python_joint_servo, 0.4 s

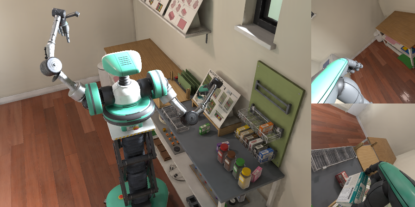R joints -39 23 83 107 86 -100 -81, 106 -595 273, 14 -17 -98, 84 54 3, 54, tips 15 1 125, 15 95 126, 6 44 63, -10 42 56, -22 42 51. L joints -6 141 48 74 125 -92 23, 393 267 793, 0 0 -100, -100 0 0, 96, tips 15 12 123, 21 -106 124, 4 -106 125, -13 -107 122, -28 -104 102. Torso joints 436. Base. Camera -1457 252 1543, 77 -23 -60, -32 -95 -4
right.servo_j([-0.686, 0.408, 1.456, 1.867, 1.508, -1.739, -1.419])
right.gripper.move(0.054)
right.move_thumb(0.015, 0.001, 0.125)
right.move_index(0.015, 0.095, 0.126)
right.move_middle(0.006, 0.044, 0.063)
right.move_ring(-0.010, 0.042, 0.056)
right.move_little(-0.022, 0.042, 0.051)
left.servo_j([-0.108, 2.464, 0.833, 1.300, 2.189, -1.604, 0.400])
left.gripper.move(0.096)
left.move_thumb(0.015, 0.012, 0.123)
left.move_index(0.021, -0.106, 0.124)
left.move_middle(0.004, -0.106, 0.125)
left.move_ring(-0.013, -0.107, 0.122)
left.move_little(-0.028, -0.104, 0.102)
torso.move(0.436)
base.move(0.000, 0.000, 0.000)

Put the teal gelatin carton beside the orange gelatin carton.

right.servo_j([-0.729, 0.297, 1.656, 1.937, 1.490, -1.729, -1.253])
right.gripper.move(0.039)
right.move_thumb(0.016, 0.018, 0.125)
right.move_index(0.016, 0.078, 0.127)
right.move_middle(0.006, 0.045, 0.063)
right.move_ring(-0.011, 0.042, 0.056)
right.move_little(-0.021, 0.042, 0.051)
